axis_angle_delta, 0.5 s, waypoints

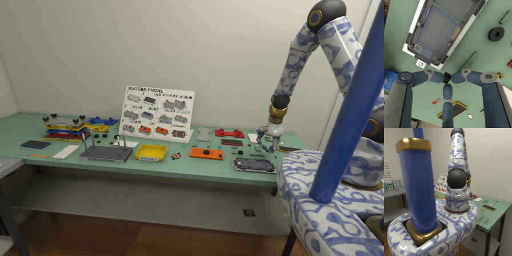R 358 142 59, 2 -1 -100, 100 4 2, 16, tips 0 -17 133, 14 7 132, -14 7 133. Base. Camera -466 471 504, 92 5 -40, 8 -100 5

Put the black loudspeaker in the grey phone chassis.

position: -4.0 0.5 -2.6; rotation: -0.02 0.27 -0.96 2.3; gripper: 0.1; thumb: 0.0 0.2 -0.1; index: -0.2 -0.1 -0.1; middle: 0.3 -0.2 -0.2
base: 0.0 0.0 0.0
